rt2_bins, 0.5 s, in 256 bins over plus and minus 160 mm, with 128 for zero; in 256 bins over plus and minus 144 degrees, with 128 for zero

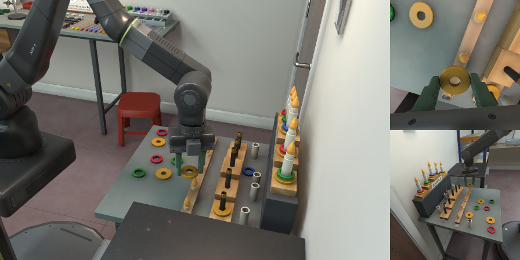R 107 -558 103, 0 1 -100, 54 -84 -1, 47. Base. Camera -545 -816 680, 78 30 -54, 38 -93 4

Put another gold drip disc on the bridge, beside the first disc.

0 160 62 146 128 128 128 155 128 128 128
